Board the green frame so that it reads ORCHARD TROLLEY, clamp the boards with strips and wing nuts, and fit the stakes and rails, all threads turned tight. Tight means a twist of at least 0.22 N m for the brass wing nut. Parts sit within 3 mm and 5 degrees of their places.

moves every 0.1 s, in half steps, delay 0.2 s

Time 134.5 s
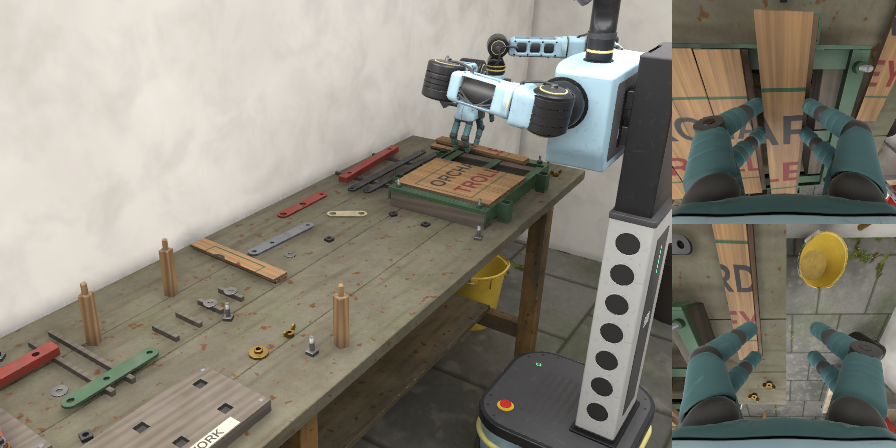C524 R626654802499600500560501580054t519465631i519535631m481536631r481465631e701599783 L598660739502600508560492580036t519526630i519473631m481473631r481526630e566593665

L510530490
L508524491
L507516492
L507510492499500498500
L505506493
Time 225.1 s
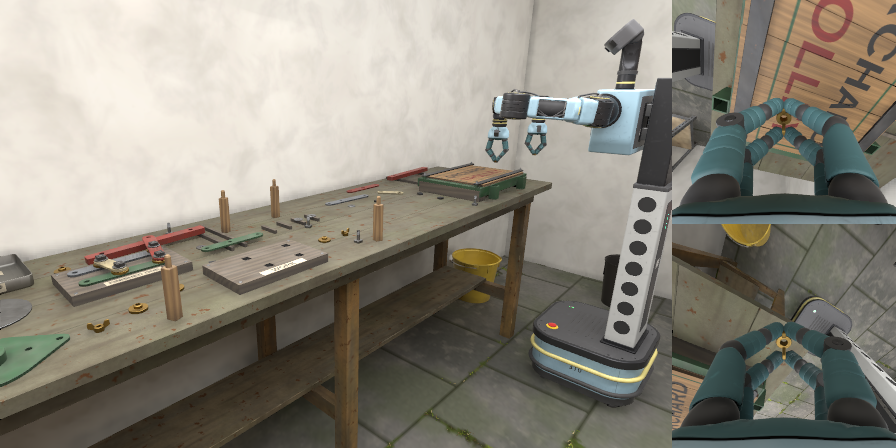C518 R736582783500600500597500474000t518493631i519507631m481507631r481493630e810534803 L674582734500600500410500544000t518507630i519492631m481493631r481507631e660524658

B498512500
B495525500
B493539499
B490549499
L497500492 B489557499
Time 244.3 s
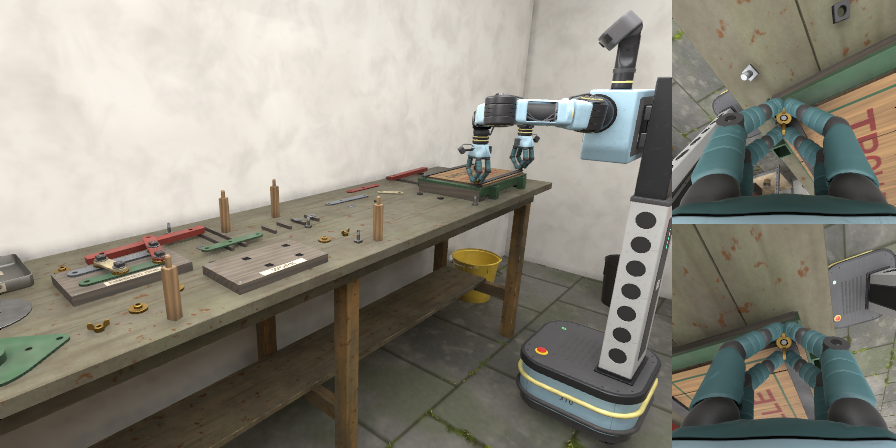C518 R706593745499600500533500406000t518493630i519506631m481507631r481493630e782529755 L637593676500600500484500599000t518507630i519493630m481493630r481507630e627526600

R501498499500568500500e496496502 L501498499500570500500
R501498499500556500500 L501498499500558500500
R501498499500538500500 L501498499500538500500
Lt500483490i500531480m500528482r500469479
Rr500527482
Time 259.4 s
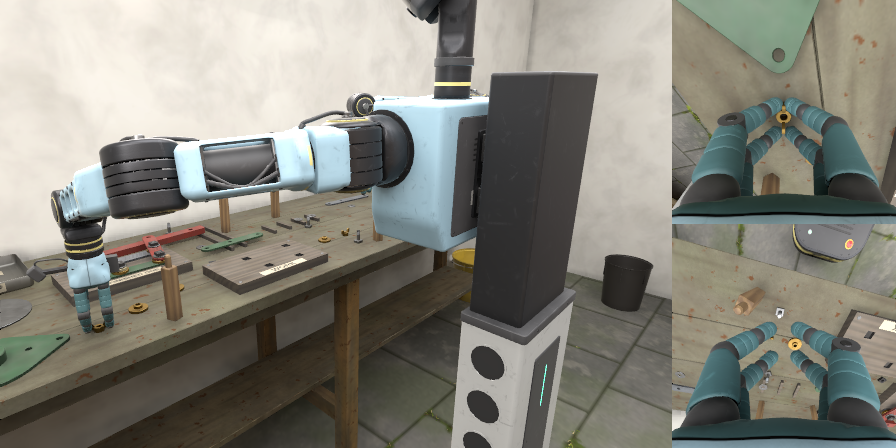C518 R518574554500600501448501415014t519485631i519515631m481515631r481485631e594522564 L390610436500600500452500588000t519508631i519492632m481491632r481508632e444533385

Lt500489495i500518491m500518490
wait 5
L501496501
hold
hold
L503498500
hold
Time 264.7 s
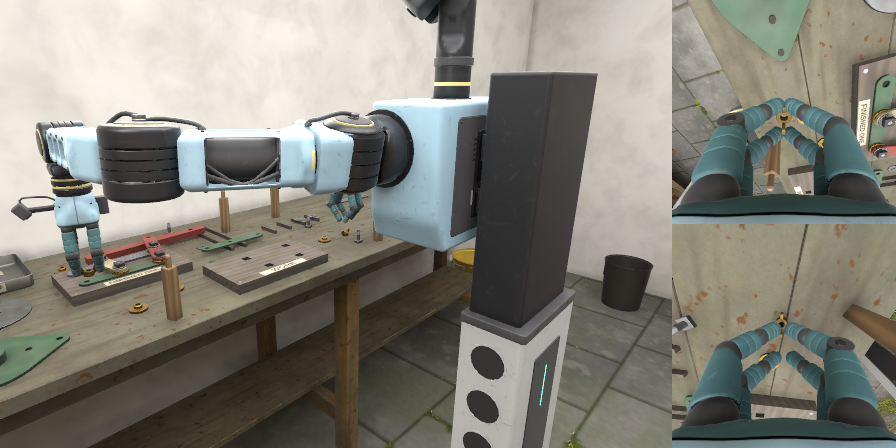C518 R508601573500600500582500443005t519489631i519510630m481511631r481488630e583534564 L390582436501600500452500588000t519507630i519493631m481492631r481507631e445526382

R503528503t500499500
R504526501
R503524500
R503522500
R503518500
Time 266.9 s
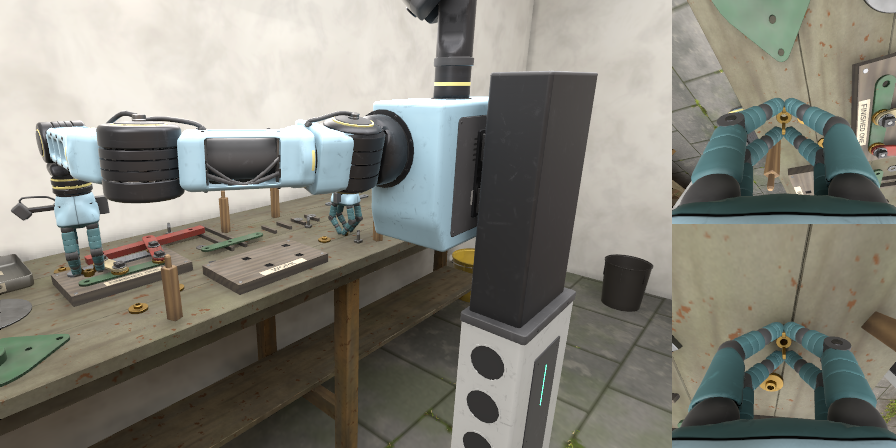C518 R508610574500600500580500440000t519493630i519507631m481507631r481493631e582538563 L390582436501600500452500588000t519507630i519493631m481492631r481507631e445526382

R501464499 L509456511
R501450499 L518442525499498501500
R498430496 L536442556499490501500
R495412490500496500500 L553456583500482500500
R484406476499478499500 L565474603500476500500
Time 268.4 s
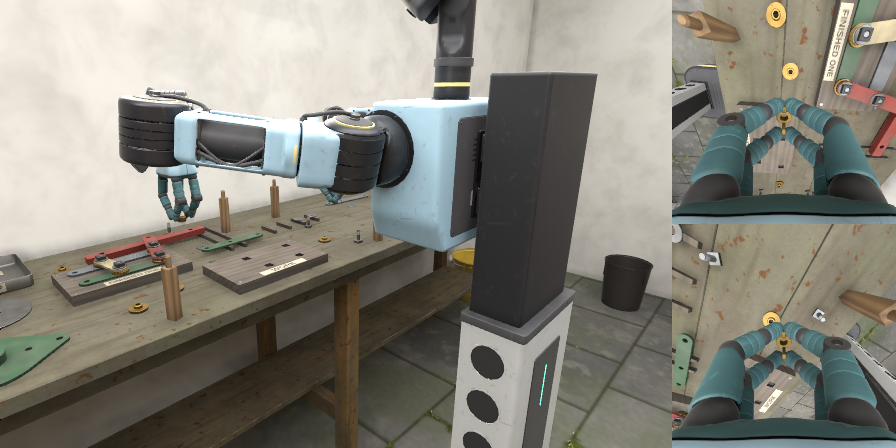C518 R500582564500600500596500473000t519493630i519507631m481507631r481493631e577527563 L420571487499600499423500563000t519508631i519493631m481492631r481507631e439520413

L571502614501474499500
L565516603501476501500
L556532586501480501500e525504584
R503498497 L538546558501486501500
L524552533
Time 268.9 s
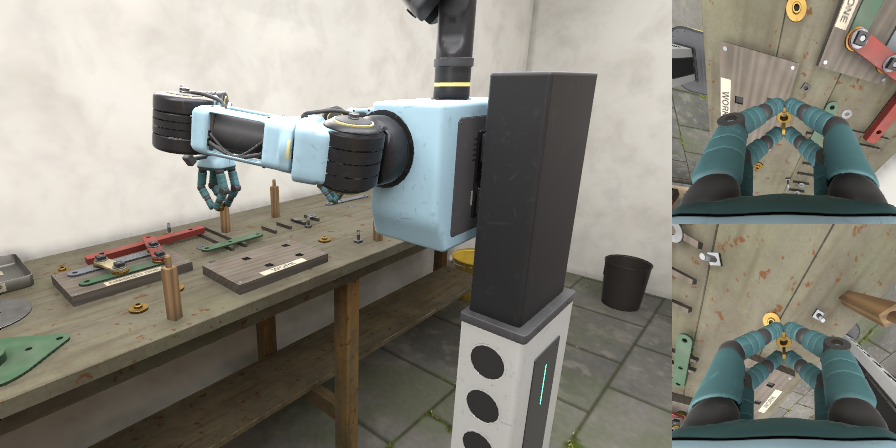C518 R500582564500600500596500473000t519493630i519507631m481507631r481493631e577527563 L436574512500600499412500547000t519508631i519493631m481492631r481507631e443519434

L510546512
L503534503
hold
hold
L503502497
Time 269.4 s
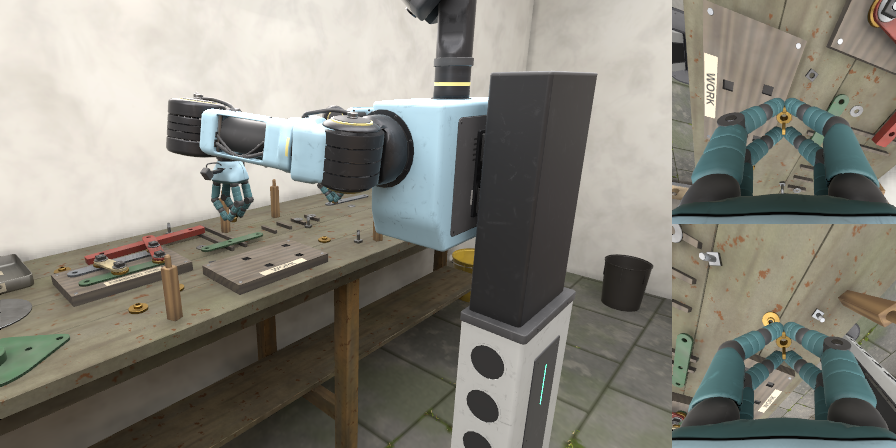C518 R500582564500600500596500473000t519493630i519507631m481507631r481493631e577527563 L437582515500600499411500546000t519508631i519493631m481492631r481507631e444522439

L503500497
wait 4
R500498497 L500498497
hold
hold
L501500496
hold
hold
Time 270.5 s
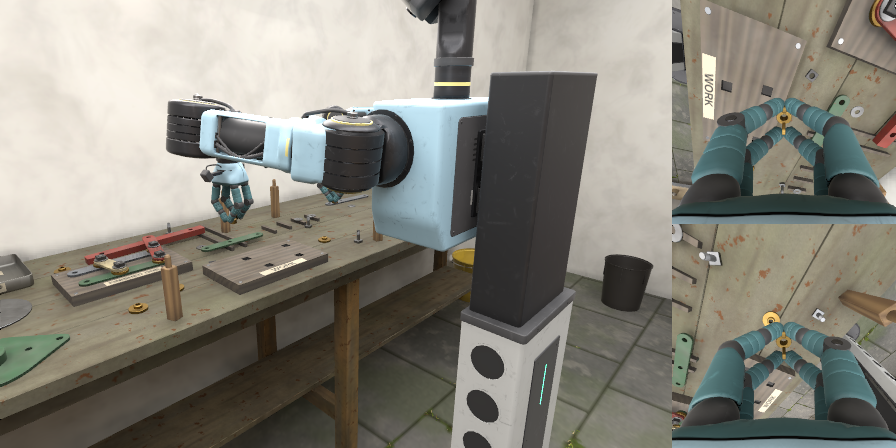C518 R500582564500600500596500473000t519493630i519507631m481507631r481493631e577527563 L437582515500600499411500546000t519508631i519493631m481492631r481507631e444522438

hold
B500499500
B500496500
L501498499 B501492500
Rt500510496m500481490 B502488500
B502483500
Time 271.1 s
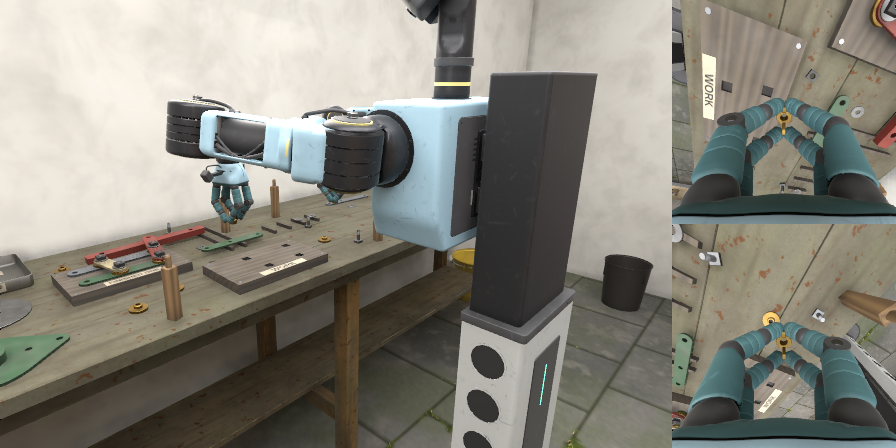C518 R500582564500600500596500473000t519493630i519507631m481507631r481493631e578527564 L438582515500600499411500546000t519508631i519493631m481492631r481507631e445522440

B503479500
B503475500
B504471499
B504467499
B504463500
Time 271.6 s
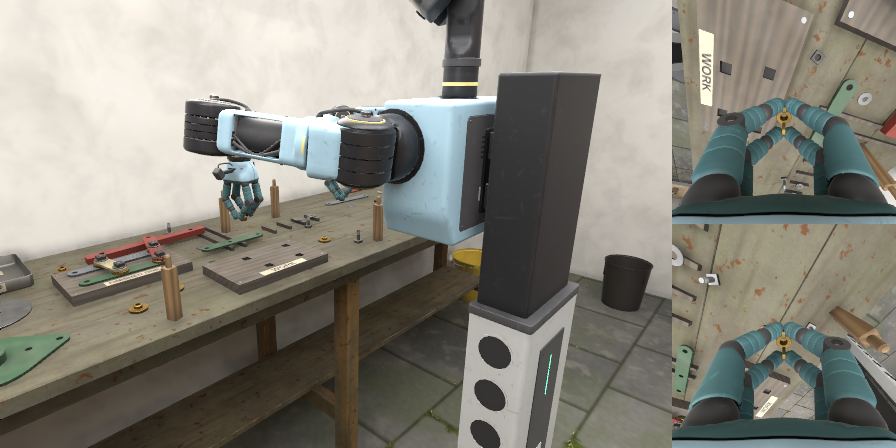C518 R507582573500600500596500473000t519492630i519507631m481507631r481493631e585527573 L444582524500600499411500546000t519508631i519493631m481492631r481507631e452522449

B505459500
B506456500
B506453500
B506449500
B506446499
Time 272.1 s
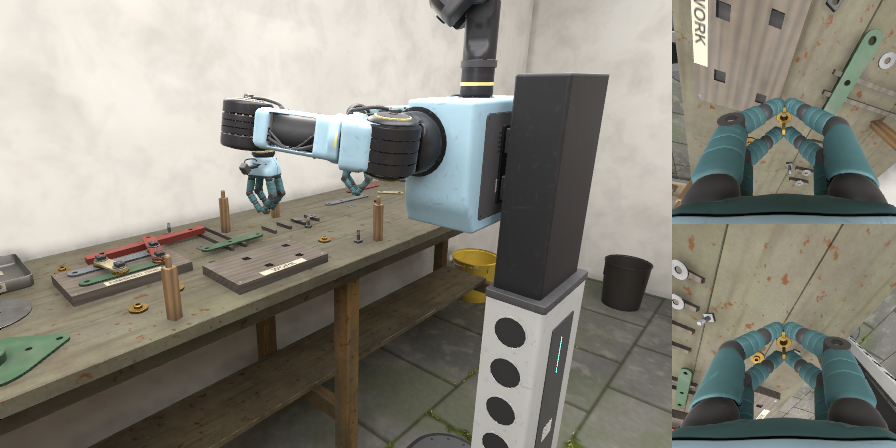C518 R520582590500600500596500473000t519492630i519507631m481507631r481493631e599527591 L458582541500600499411500546000t519508631i519493631m481492631r481507631e466522467

B507443499
B507441499
B508438500
B508436500
B508433500
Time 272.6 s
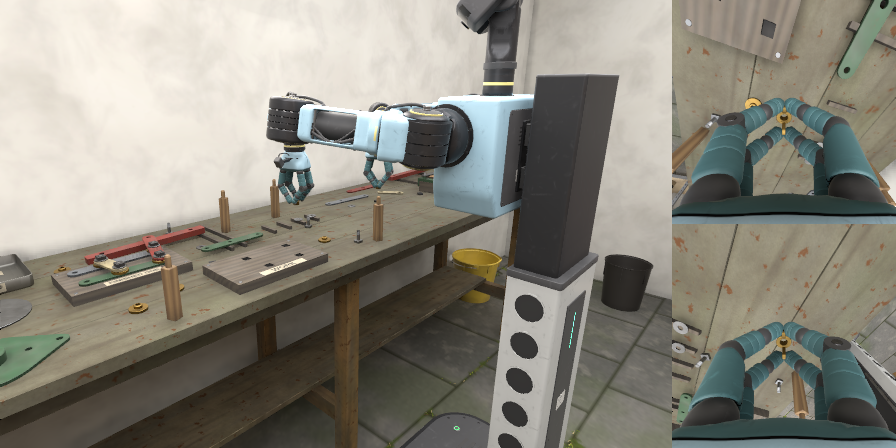C518 R539582613500600500596500473000t519492630i519507631m481507631r481493631e618527615 L476582565500600499411500546000t519508631i519493631m481492631r481507631e485522491

B508432499
B509430499
B509429500
B509428500
B509427499
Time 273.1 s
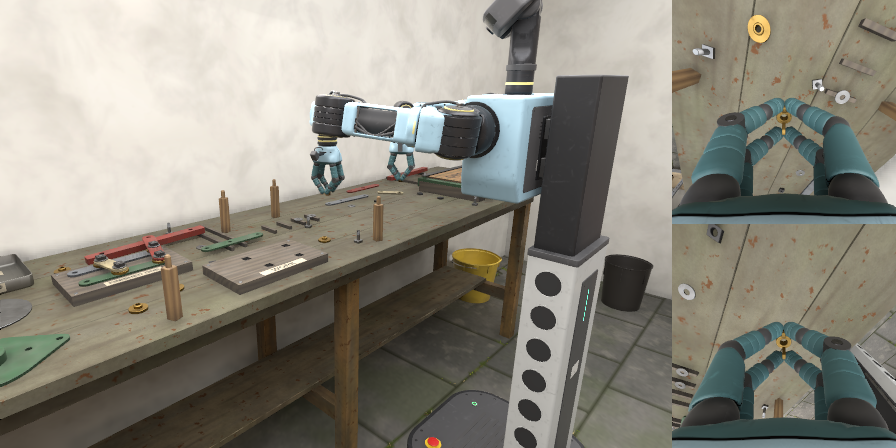C518 R562582642500600500596500472000t519492630i519507631m481507631r481493631e641527644 L499582594500600499411500546000t519508631i519493631m481492631r481507631e508522520

B509427499
B509426500
B509426500
B509426499
B509427499
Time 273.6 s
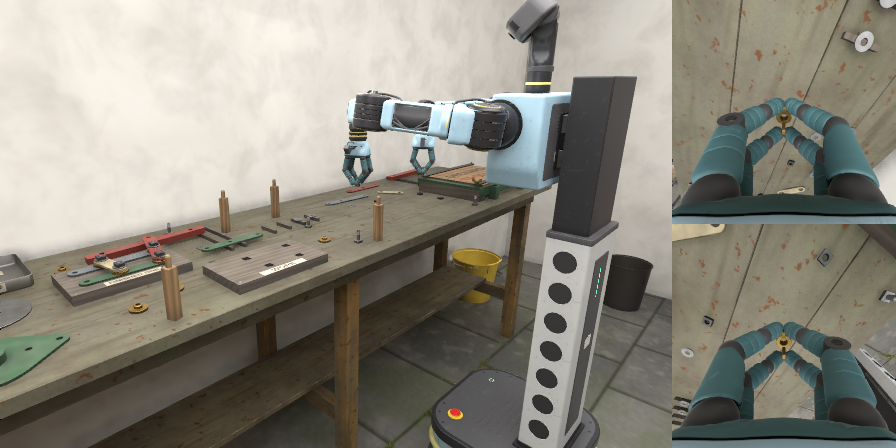C518 R587582673500600500596500472000t519492630i519507631m481507631r481493631e666527675 L524582625500600499411500546000t519508631i519493631m481492631r481507631e532522552

B509427500
B509428500
B508429499
B508431499
B508433500
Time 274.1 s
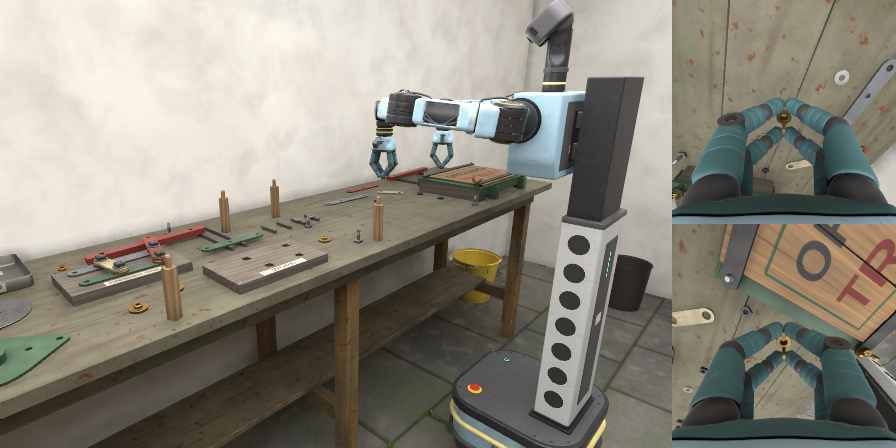C518 R611582704500600500596500472000t519492630i519507631m481507631r481493631e691527706 L548582656500600499411500546000t519508631i519493631m481492631r481507631e556522582

B508434500
B508436500
B508439499
B507442499
B507444499
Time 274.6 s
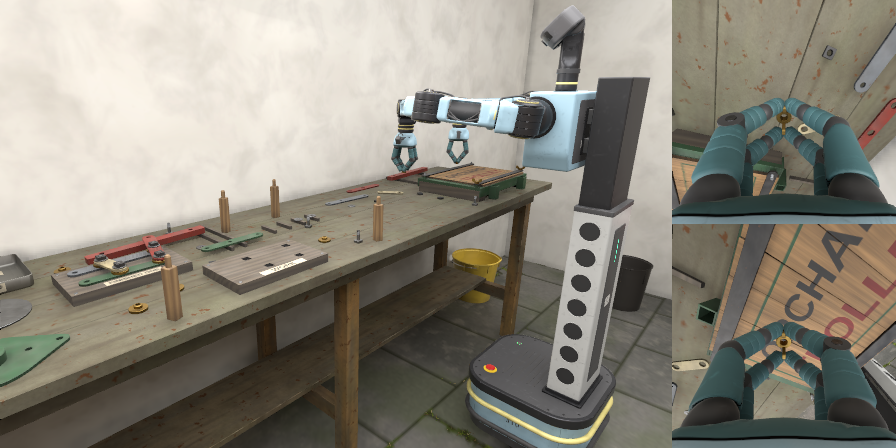C518 R634582732500600500596500472000t519492630i519507631m481507631r481493631e712527733 L570582684500600499412500547000t519508631i519493631m481492631r481507631e578522610

B507447500
B506450500
B505453500
B505456500
B505460500
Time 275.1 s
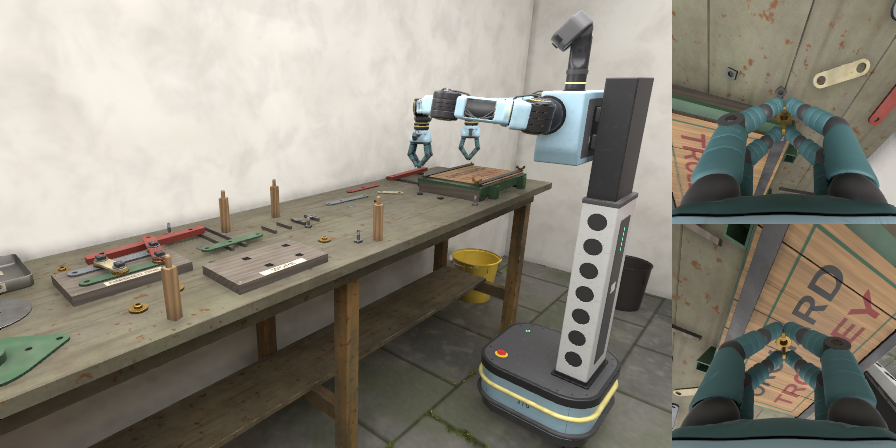C518 R652582755500600500596500472000t519492630i519507631m481507631r481493631e730527755 L589582707500600499412500547000t519508631i519493631m481492631r481507631e596522632

B505464500
B504468500
B504472500
B503476499
B502481499
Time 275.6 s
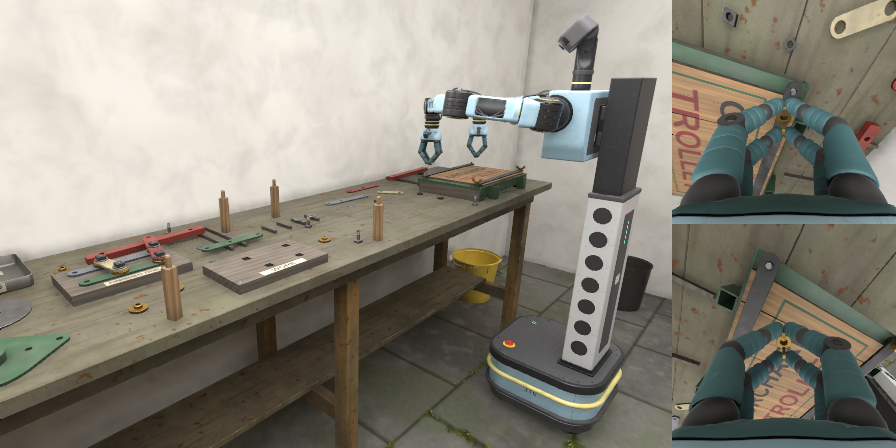C518 R664582770500600500596500472000t519492630i519507631m481507631r481493631e742527769 L601582722500600499412500547000t519508631i519493631m481492631r481507631e607522647

B502485500
B502489500
B501493500
hold
hold
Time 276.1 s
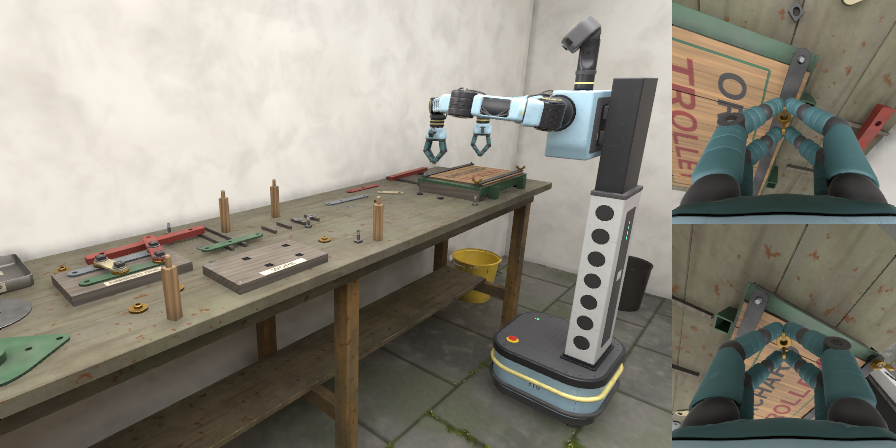C518 R670582777500600500596500472000t519492630i519507631m481507631r481493631e747527775 L607582729500600499412500547000t519508631i519493631m481492631r481507631e612522653

hold
hold
hold
hold
Lt500489494i500517490m500517491r500481489
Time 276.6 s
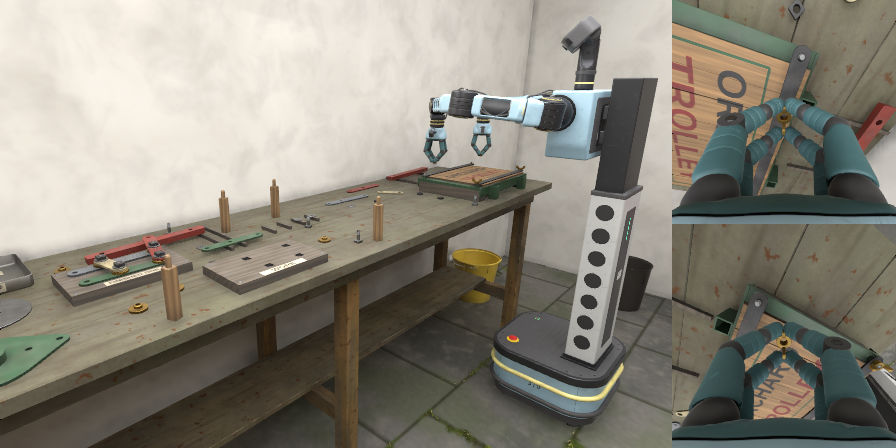C518 R670582777500600500596500472000t519492630i519507631m481507631r481493631e747527775 L606582729500600499412500547000t519508631i519493631m481492631r481507631e612522653

hold
R500500500 L497500494
R496504507 L491502489
R491508519 L480508478
R481516535 L465514464
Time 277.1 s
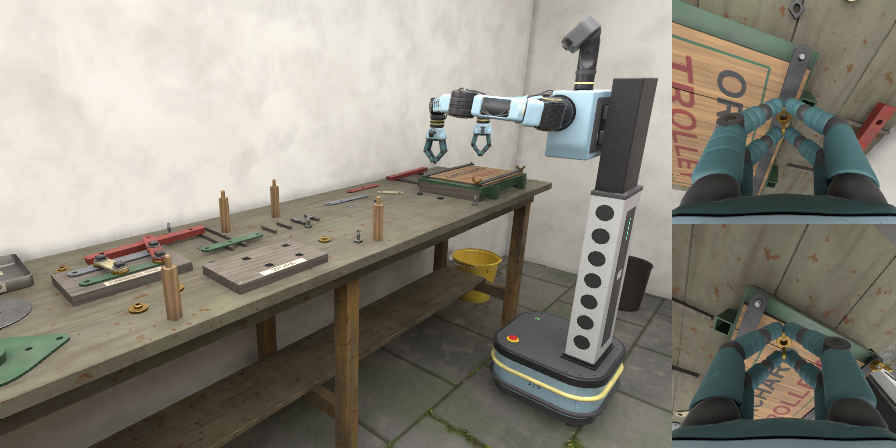C518 R670582777500600500596500472000t519492630i519507631m481507631r481493631e747527775 L606582729500600499412500547000t519507630i519493630m481492631r481507631e612522652

R476520543 L455518455
R474522545 L450518451
R480522536 L456518456
R487520523 L468518467
R493520513 L481518479
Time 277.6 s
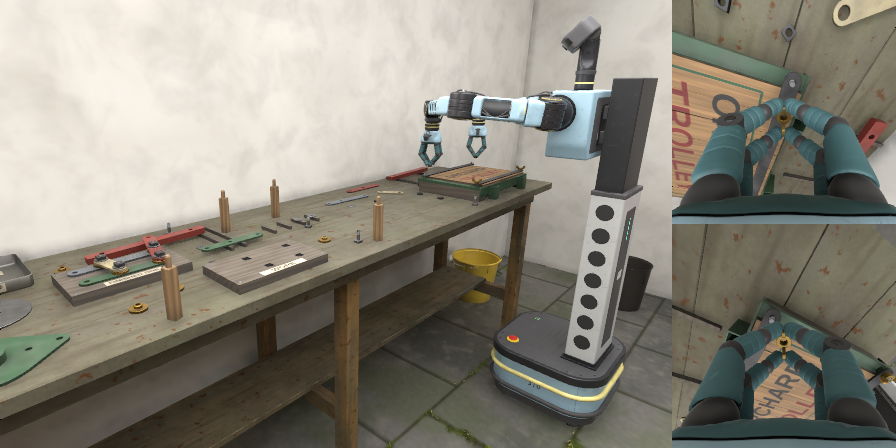C518 R665586785501600499596499472000t519492630i519507631m481507631r481493631e741529774 L598586721500600500412500547000t519507630i519493630m481492631r481507631e609524645

R497518506 L491518489500500500500
R500516503 L498518496
R503512500 L501514499
R503510500 L501512499
R503508497 L503510497
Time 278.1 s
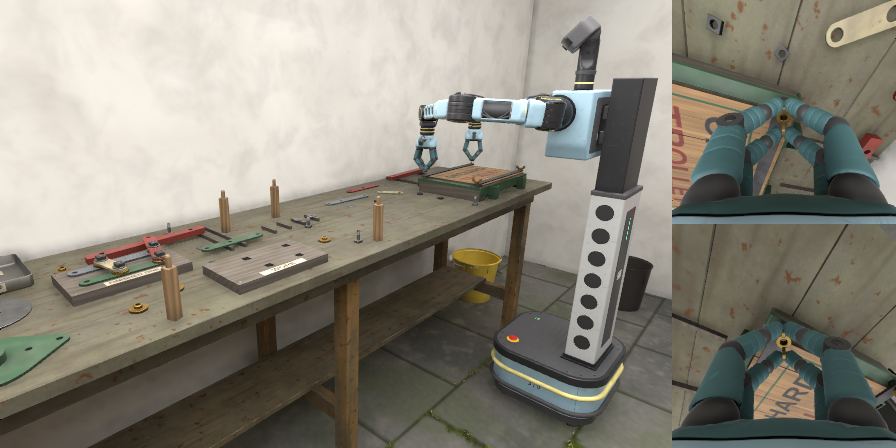C518 R664590788500600500596500472000t519492630i519507631m481507631r481493631e739530774 L594590718500600499412500547000t519507630i519493630m481492631r481507631e609526643

R501506499501522501500 L503508497500522500500
R503504500501568501500 L501504499500568500500
R504502498500612500500 L501500499500612500500
R503502500500640500500 L501500499500638500500t500490496i500518491m500518491
R503502500500650500500 L501500499500648500500
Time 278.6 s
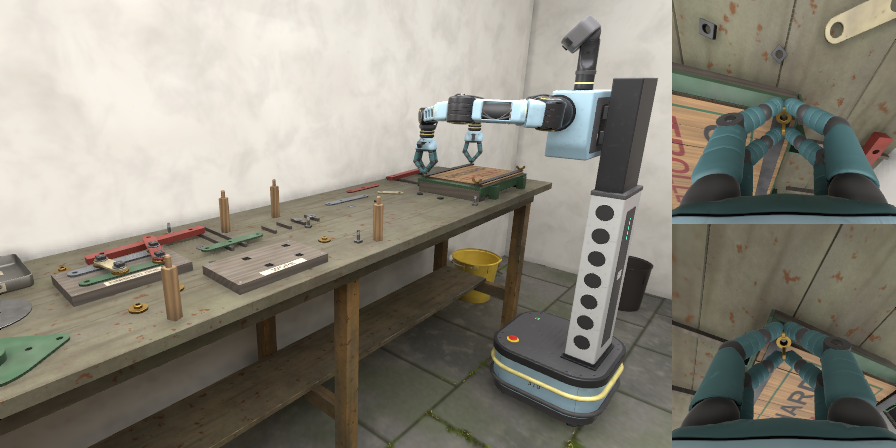C518 R664592788500600500583501444000t519492631i519507630m481507631r481493631e740531774 L594592718500600500430500571000t519507630i519493630m481492631r481507631e608527643

R503502500500652500500 L501500499500652500500
R503502500500652500500 L501500499500652500500e501500501
R501502499500652500500 L501500499500652500500
R501502499500630500500 L501500499500630500500
R503500500500584500500i500484492m500481489r500518490 L501500499500584500500
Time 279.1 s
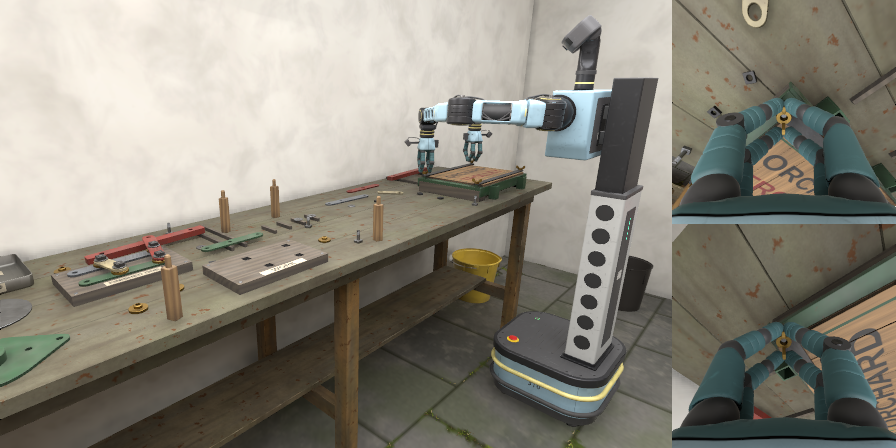C518 R664592788500600501490501401000t519492631i519507630m481507631r481493631e739531774 L595592718500600500530500595000t519507630i519493630m481492631r481507631e608528643

hold
hold
R503500500500504500500
hold
hold
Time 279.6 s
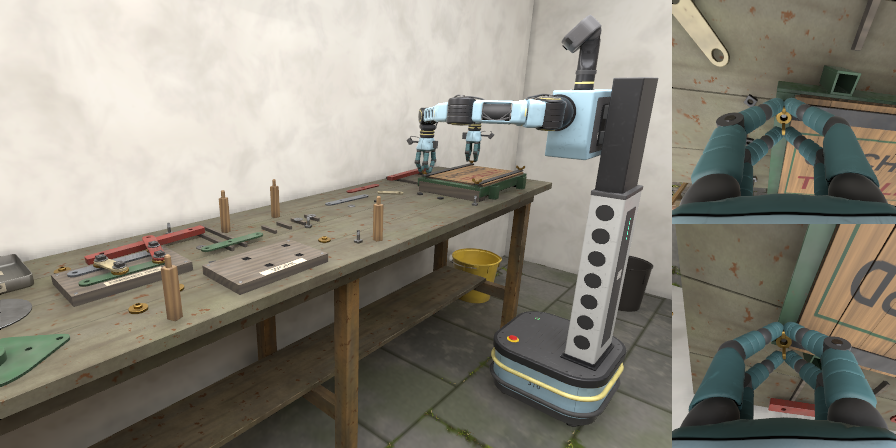C518 R664592788500600500455500411000t519492631i519507631m481507631r481493630e739531774 L595592718500600500563500578000t519507630i519493630m481492631r481507631e608528643

Rt500508496i500486493m500484491r500515492 Lt500492497i500515493m500515493r500484492
Rt500503499i500495498m500494498r500506498 Lt500497499i500506498m500506498r500494498
Rt500499500i500501500m500501500r500499500 Lt500501500i500499500m500499500r500501500
Rt500497500i500503500m500503500r500497500 Lt500503500i500497500m500497500r500503500
R501502499t500495500i500504500m500504500r500495500 Lt500504500i500496500m500496500r500504500
hold
Rt500498500 Lr500503500
R503498497t500499500i500502500m500502500 Lt500501500i500498500m500498500r500503500
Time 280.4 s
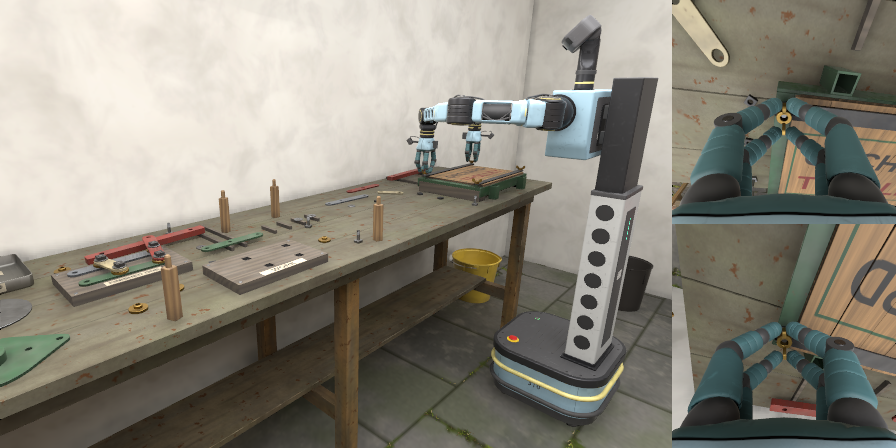C518 R664592788500600500454500411006t519488631i519511631m481511631r481489631e739532774 L594592718500600499563500578006t519511631i519489631m481489631r481511631e608528643

Ri500502500r500499500 L503498497501500501500t500501500i500498500
R504494498505500513500r500499500 L503494497510500510500t500501500
R507488498512500525500t500499500e550490514 L506488497520500522500t500501500m500499500
R510486498518500536500r500499500 L507486496526500533500
R511486494521500542500 L510486493531500537500
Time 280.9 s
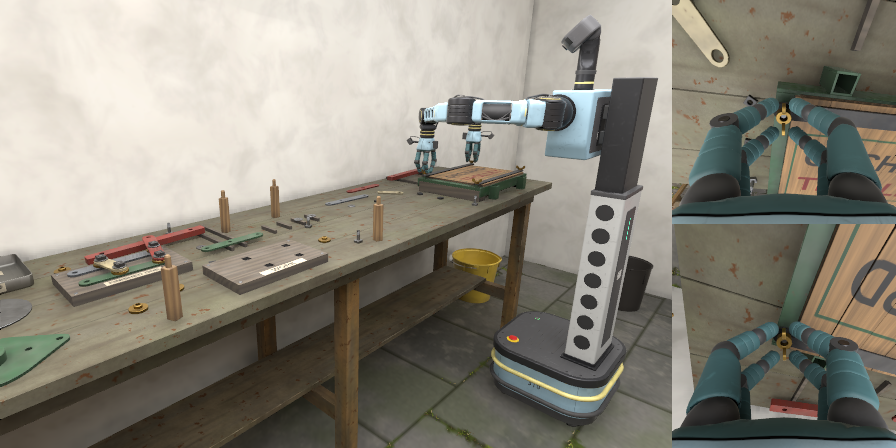C518 R664592788497600502454500411011t519487631i519514631m481514631r481487631e743531775 L594592718497600502562500578010t519513631i519487631m481487631r481514631e608527640

R511490494521500545500 L510490493531500537500e494488448
R510494493520500543500 L508492494529502536500e496494452
R507496496515498536500 L507496496524502530500e497496462
R504496493512498528500 L505498494519500523500
R494498478 L491498480512500514500
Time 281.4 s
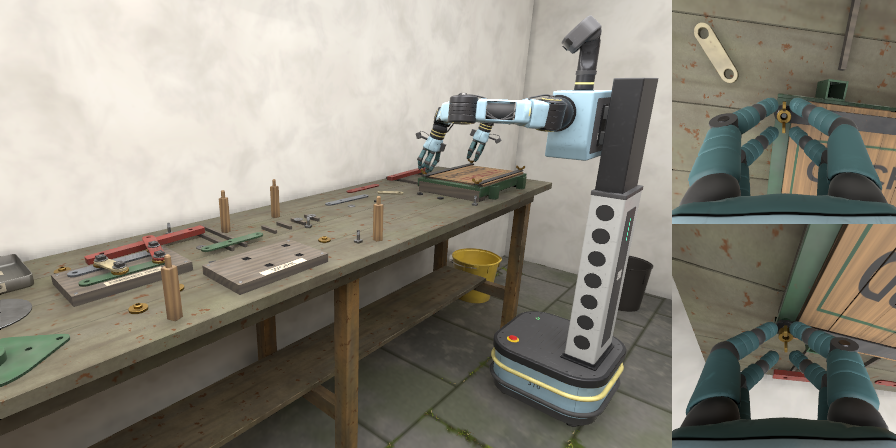C518 R665589788468593517454500411012t519486631i519514631m481514631r481486631e760531777 L595589717471593523563500578011t519514631i519486631m481486631r481514631e606526628

R480498460504500507500 L475498465
R462498459 L455500466
R447498469t500501500 L443502482
R443498499t500502500 L444502510
R450500530t500503500 L456502538r500495498
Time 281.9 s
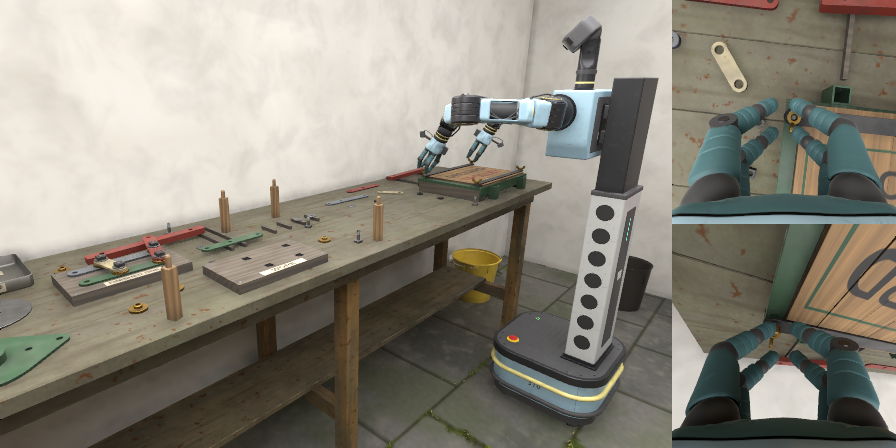C518 R662589783460589521454500411014t519484631i519514631m481514631r481486631e758532777 L591589714464589529563500578011t519514631i519486631m481486631r481517632e606526622

R470502555t499503499 L472502559
R493504568t499501500 L496508568r500491498
R516504570 L519510565r500491499
R534502565t499496502 L544502558r500496500
R555498546t500496501 L563494535r500501501
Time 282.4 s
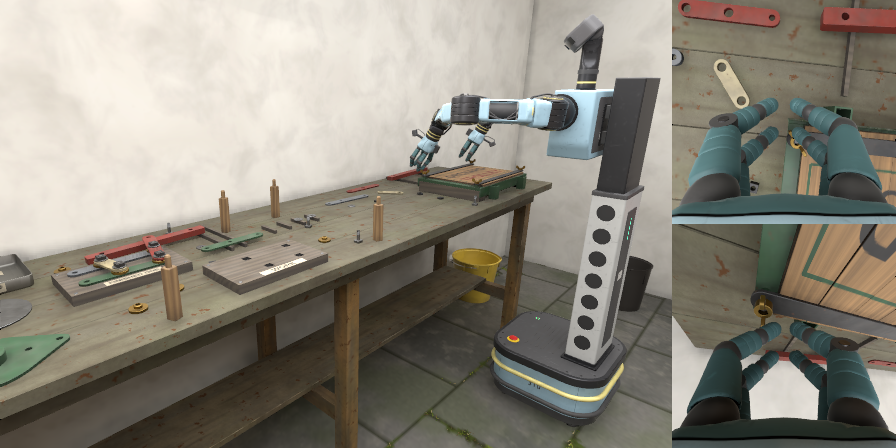C518 R654589790460589521454500411007t518491630i519514631m481514631r481486631e754533776 L586589722465589529563500578011t519514631i519486631m481486631r481514630e606527632

R566496524t500498500 L570494511e503492520
R563498491 L560498480
R551500466500500500500 L544500456r500502500
R530502445 L515500443r500501500
R505502433 L490502435
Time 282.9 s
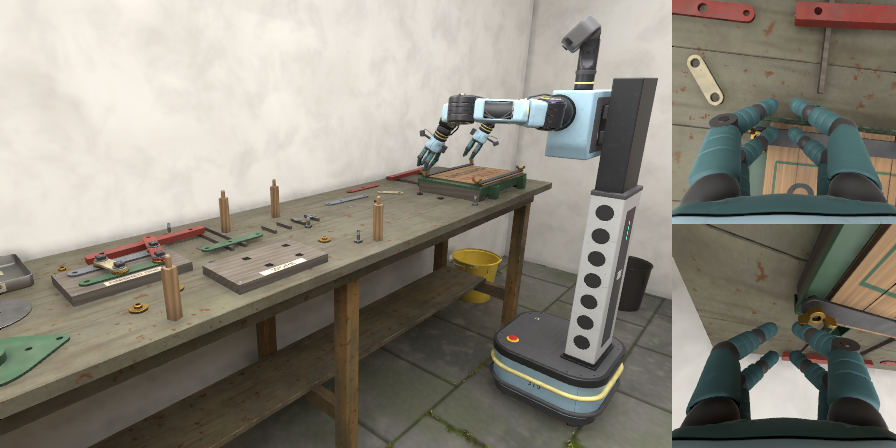C518 R665589797459589521454500411013t518486631i519515631m481514631r481486631e765533776 L597589726464588529563500578011t519514631i519486631m481486631r481513631e607526634

R482500428e476494502 L467502436m500497501
R464500430 L453502439
R449498446i500505502 L442502456m500495502
R441500469i500502501 L436500481
R443500502 L444500513m500499500
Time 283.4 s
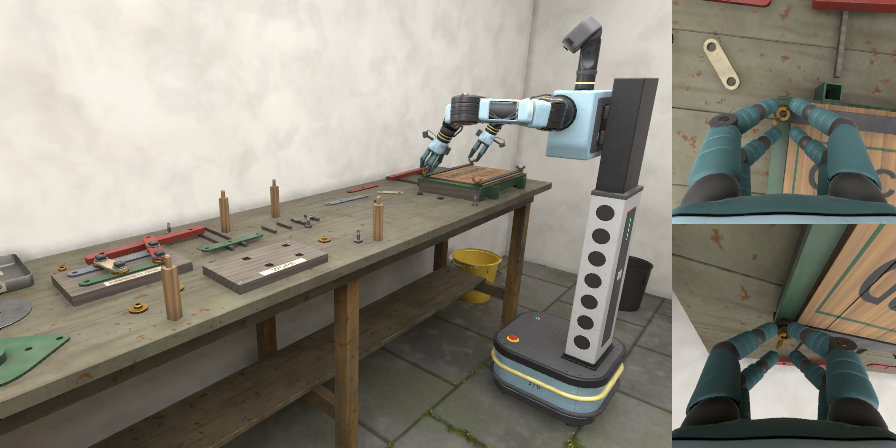C518 R664589784459589521454500411010t518486631i519513631m481514631r481486631e761532777 L594589714464589529563500578011t519514631i519486631m481487631r481514631e606527622

R450500530t500502500 L454500540
R470500552 L482500557
R495500564 L510500565
R520502569 L534500565e505494565
R537502568 L550500561r500505502
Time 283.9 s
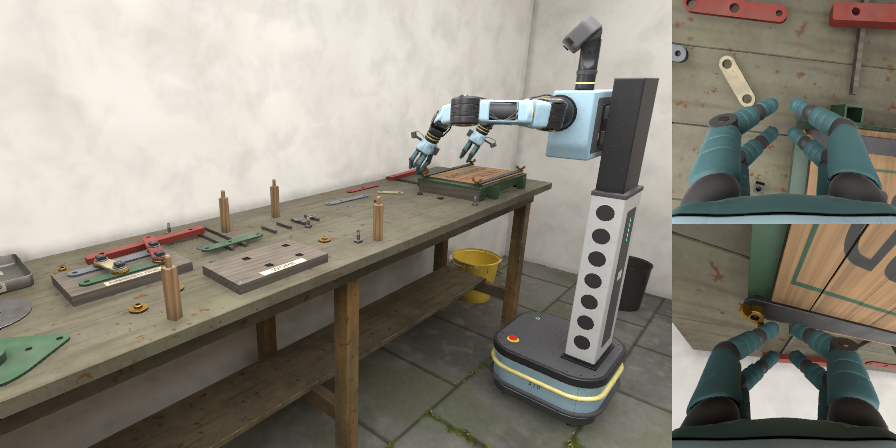C518 R654589788460589521454500411008t519489630i519514631m481514631r481486631e753533776 L585590720465589529563500578011t519514631i519486631m481486631r481510629e606527629

R552502552t500496501 L562498542r500506502
R560498529t500498500 L567496516r500503501
R562496495t500499500 L560498483r500501500
R554498469i500497499 L548498458
R534500447t500501500 L522500441m500503499
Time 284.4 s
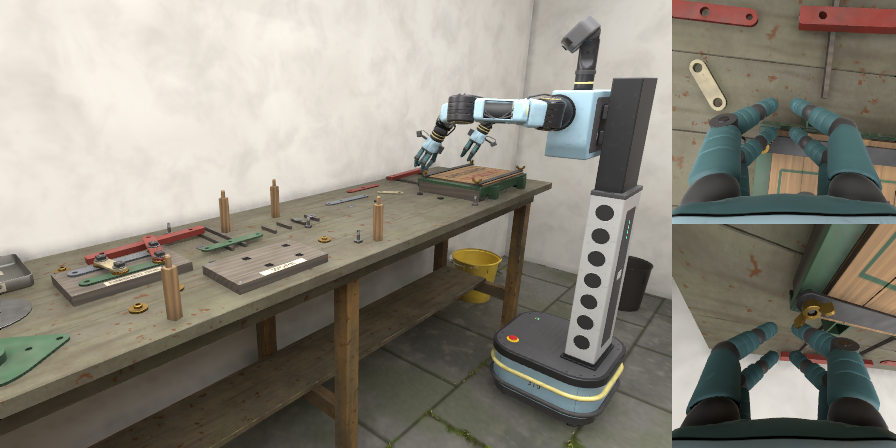C518 R662590798459589521454500411015t518485631i519517632m481514631r481486631e762533776 L595590728464589529563500578011t519514631i519486631m481484632r481514631e607526636

R509502435 L495502435m500502500
R484500430i500501500 L468502434
R467500430i500503501e462498503 L453502439m500497501
R452500443i500505501e451496503 L442502454m500494502
R442500465 L436502475e501500479
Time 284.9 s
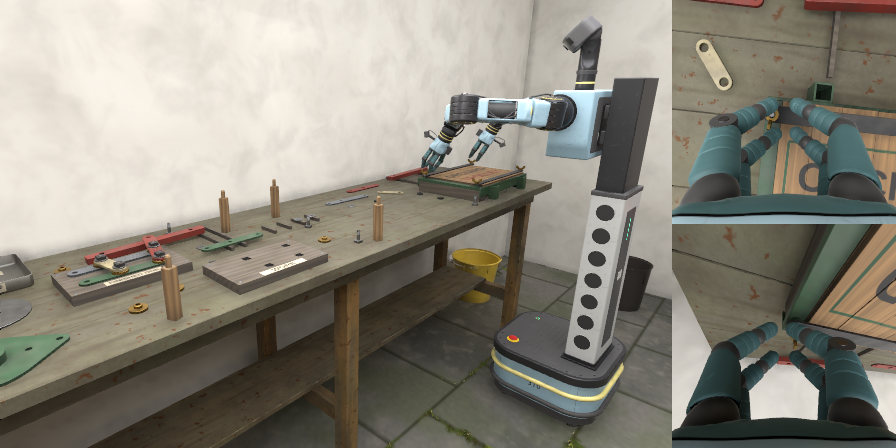C518 R666590787459589521454500411007t518486631i519510630m481514631r481486631e764533776 L597589717464588529563500578011t519514631i519486631m481491629r481514631e606526625

R442498497 L442500509e500496511
R448500526 L454498537m500499500
R467500549 L478500556r500497499
R492500564 L506500563r500499500
R518500569i500499500 L530500564
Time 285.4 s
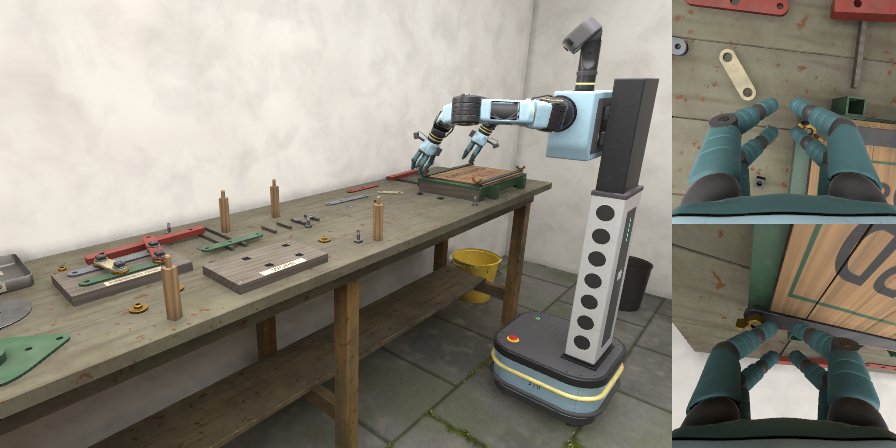C518 R655590784460589521454500411011t519488631i519515631m481514631r481486631e753533776 L585590716464589529563500578011t519514631i519486631m481485631r481513630e606526626

R535502568t500496501 L547500561r500504502
R550502555t500496501 L559500545r500506503
R559500534 L567498522
R562498501e552492500 L563498488r500502500
R557498471 L551498460m500502500
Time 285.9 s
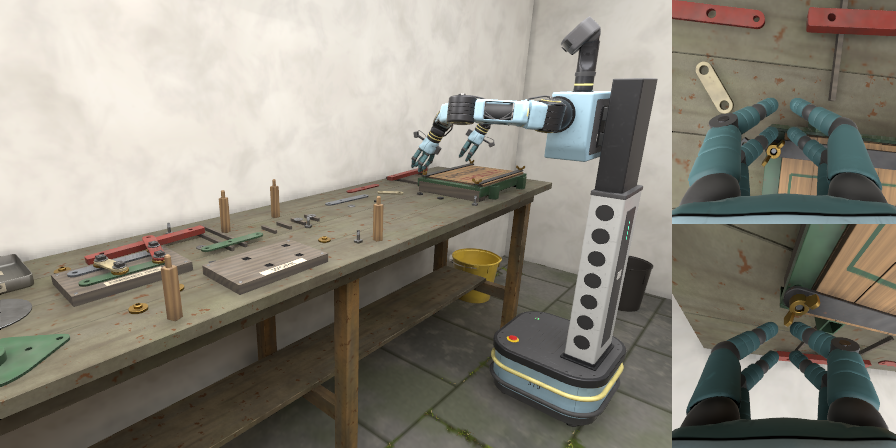C518 R659590797459589520454499411013t519486631i519515631m481514631r481486631e759534777 L592590728464589529563500578011t519514631i519486631m481485631r481513631e607526637

R538500448 L527498443m500503499
R514502433t500501500i500499500 L499502434m500503499
R487502430 L473502433
R467500430 L454504438m500498501
R452500443i500505502 L442502454m500495502
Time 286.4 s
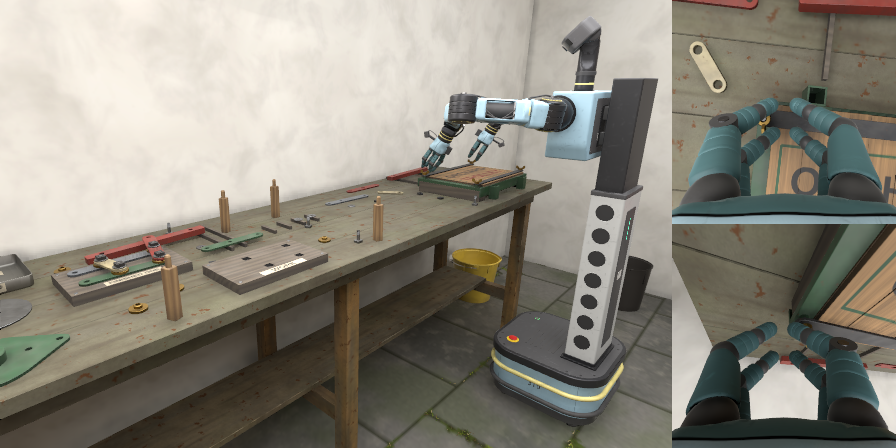C518 R668590790459589521454500411008t519486631i519510630m481514631r481486631e766533776 L599590720464588530563500578011t519514631i519486631m481490629r481514631e606526628

R442500462 L436500472
R443500493i500502500 L442500506
R447500521 L453500532r500497500
R466500545 L476500554
R489500561 L502500562r500498500
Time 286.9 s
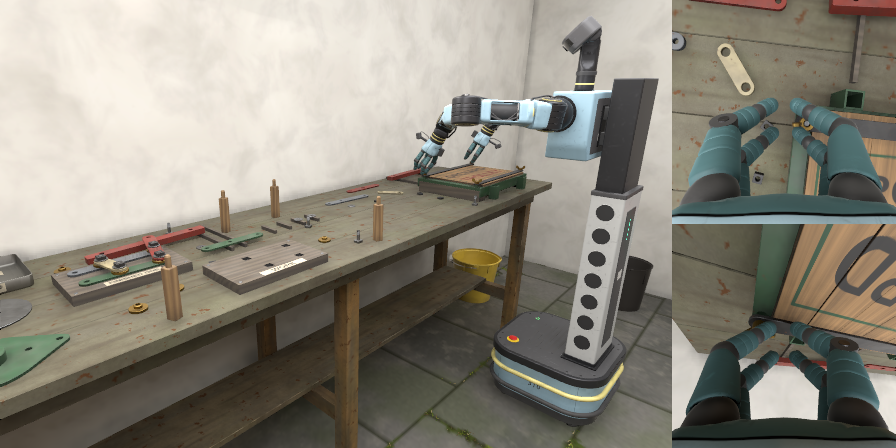C518 R658590782460589521454500411013t519485631i519514631m481514631r481486631e755534776 L587590714464589529563500578011t519514631i519486631m481486631r481516631e606527623

R513500570 L529500566r500502501
R532502571t499496501 L546500562r500505502e506496563
R550502558t500495501 L559500548r500507502e506494547
R558498538t500498501 L564496528e505490532
R549482518 L551484507r500502500
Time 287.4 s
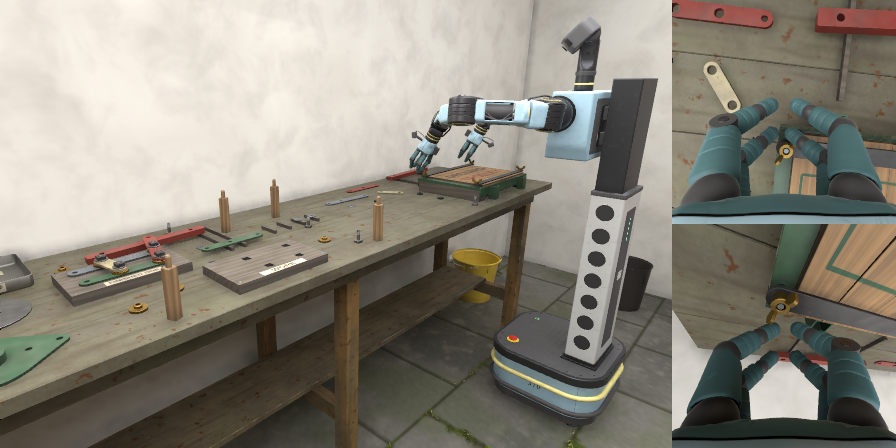C518 R658591796459589520454500411012t518486631i519514631m481514631r481486631e757534776 L590591727464589529563500578011t519514631i519486631m481486631r481513631e607526636

R530470506t500501500i500497500 L530470501
R513470501 L514470500m500503499r500499500
R504480498i500497499 L506480500m500503499
Ri500499500 Lm500501499
hold
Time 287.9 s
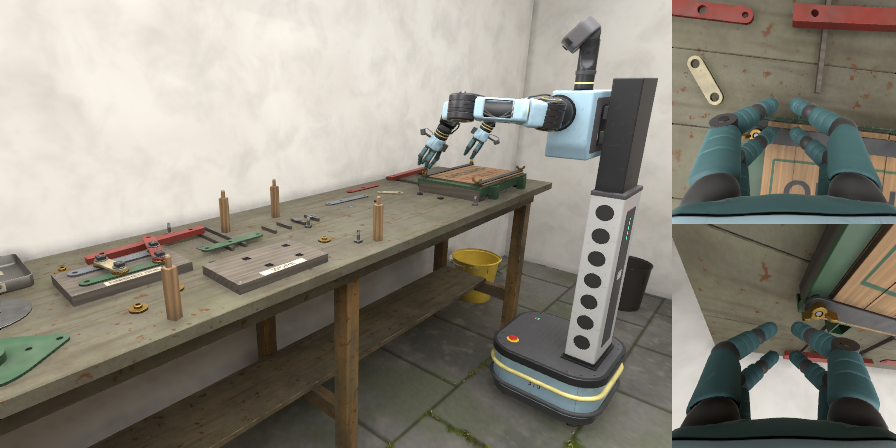C518 R664587798459589521454500411012t518486631i519514631m481514631r481486631e763532776 L597587729464589529563500578011t519514631i519486631m481485631r481514631e607524637

hold
hold
R501490493 L501498496500492497500t500502501i500499500m500499501r500501500
R500484489501496499500t500499500i500501500m500501500r500499500 L501498496501480493500
R498480482503472491500 L503498494502460486500t500501500
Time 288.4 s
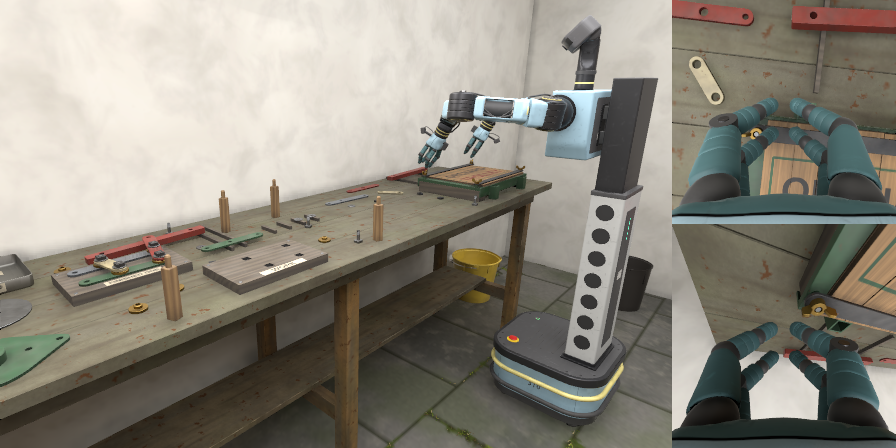C518 R664586798459589521454500411011t518486631i519514631m481514631r481486631e762532776 L596586728464589528561499579012t519514631i519486631m481486631r481514631e607524637

R495484476507444481500 L504500493504438479500i500499500r500501500
R493488469509410470500m500501500 L504500490503414470500
R492492465512386461500 L505500489503396465500
R490496461513372457500e424484497 L505500486503386459500
R489498456513366457500 L505500483503382459500
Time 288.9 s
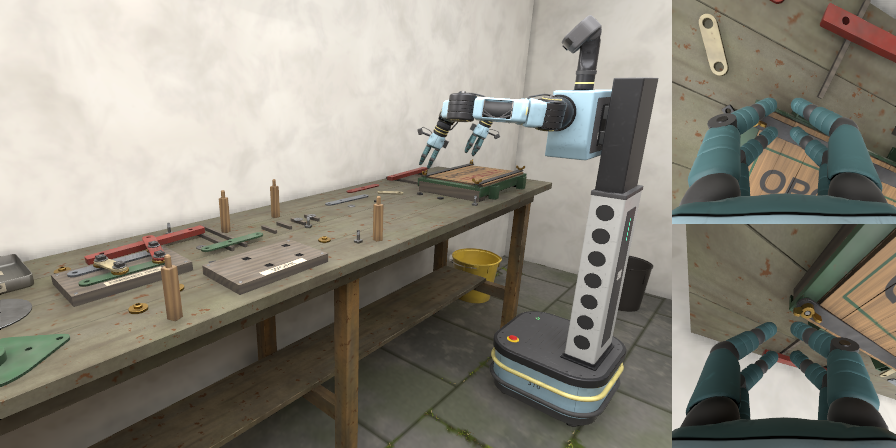C518 R663583793467594509497508400013t518485631i519515631m481515631r481485631e757531777 L597586727469594515519491598014t519515631i519485631m481485631r481515631e608525643

R489498456514370459500 L504498484503388462500
R490502461512380461500 L504500484503398465500
R492506465510404469500 L504500487503414470500
R495510470508430477500 L504500490502430474500
R497514477505458486500 L503498491501450482500
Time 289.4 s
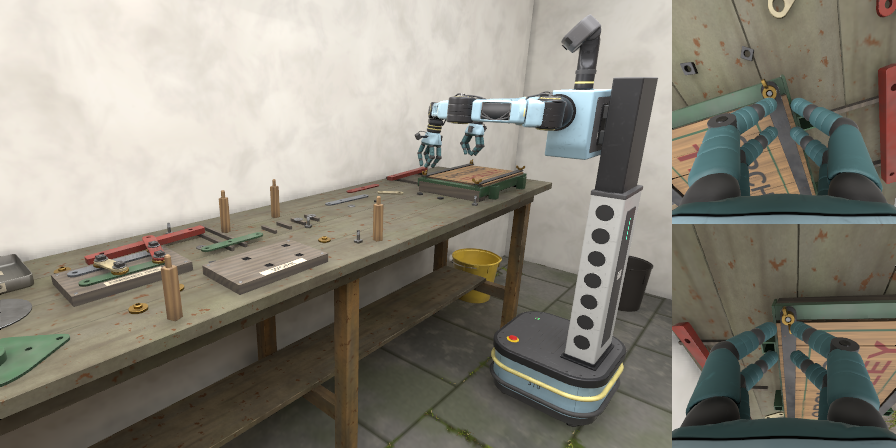C518 R661584785494600498577504437013t518485631i519515631m481515631r481485631e741528774 L598587724491600501442494581014t519515631i519485631m481485631r481515631e610527647

R500516486 L503498494500468489500
R503512491 L503498497500484494500
hold
R503502497 L501498499500498500500
hold
